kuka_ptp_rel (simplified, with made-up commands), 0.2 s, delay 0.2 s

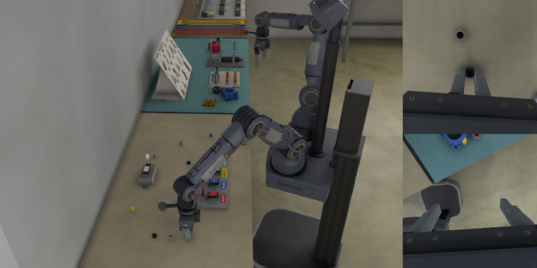R joints -12 3 -27 89 -18 83 -14, 377 -388 246, 0 0 -100, 0 -100 0, 110. L joints 59 31 -4 74 -8 57 -38, 289 666 14, 0 0 -100, 35 -94 0, 16. Torso joints 497. Base. Camera -231 1576 1177, 37 -74 -57, -90 -43 -3

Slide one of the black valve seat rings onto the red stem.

L: PTP_REL {A1 -2.73, A2 -4.29, A3 -0.27, A4 4.74, A5 -0.99, A6 0.00, A7 2.75}
L: GRIP(12.8)
